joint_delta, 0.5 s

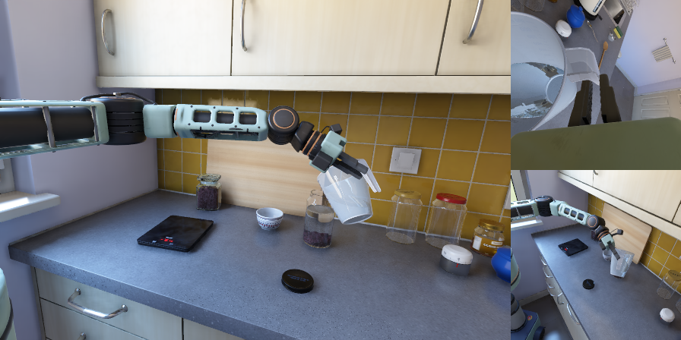R joints 42 86 -89 76 -122 -31 -25, 27 -800 253, -62 -65 -44, -65 10 75, 10. Torso joints 267. Camera -343 -320 374, 87 -45 -21, -45 -89 5

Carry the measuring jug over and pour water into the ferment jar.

R495522466487474480522490
